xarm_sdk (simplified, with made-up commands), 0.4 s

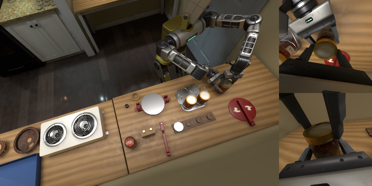R 501 39 68, 98 3 -21, 3 -100 0, 78. L 491 39 126, 12 -9 -99, 59 81 0, 73. Base. Camera 550 -722 1030, -40 20 -89, 59 80 -9
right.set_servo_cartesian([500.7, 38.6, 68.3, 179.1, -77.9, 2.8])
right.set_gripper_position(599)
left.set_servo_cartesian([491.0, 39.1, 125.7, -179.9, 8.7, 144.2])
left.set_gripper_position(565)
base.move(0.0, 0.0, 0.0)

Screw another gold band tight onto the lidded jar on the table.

right.set_servo_cartesian([500.1, 38.8, 68.3, 179.2, -77.9, 2.9])
right.set_gripper_position(465)
left.set_servo_cartesian([492.7, 37.5, 122.4, -180.0, 9.1, 95.7])
left.set_gripper_position(466)
base.move(-0.1, -0.1, 0.0)
